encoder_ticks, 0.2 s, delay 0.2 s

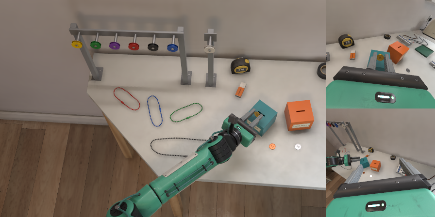R joints 28 59 -17 132 -124 55 17, 571 -243 362, 78 49 -40, 55 -83 6, 110. L joints 39 40 -60 98 17 -19 -142, 692 105 119, 76 -58 -30, -61 -79 1, 22. Torso joints 690. Camera 6 217 1672, 40 12 -91, 10 -99 -9
2371,2714,1853,3554,639,2676,2243,110,2490,2504,1361,3167,2245,1833,428,22,690

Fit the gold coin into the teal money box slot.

2370,2714,1853,3553,639,2676,2243,110,2454,2475,1402,3138,2200,1884,429,0,690
